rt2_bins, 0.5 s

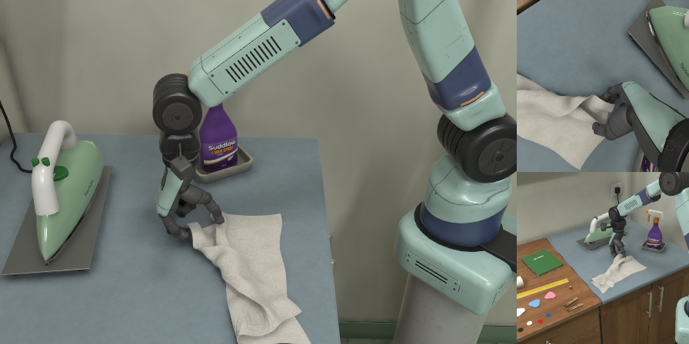R 286 407 31, -32 -48 -81, 46 67 -58, 37, tips 15 21 124, 23 73 125, 6 74 125, -10 40 66, -21 40 60. Camera -288 812 635, 60 -56 -57, -68 -73 0

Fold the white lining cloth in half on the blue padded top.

0 131 132 129 128 128 128 194 128 132 128 128 122 128 128 123 128 128 128 128 128 128 128
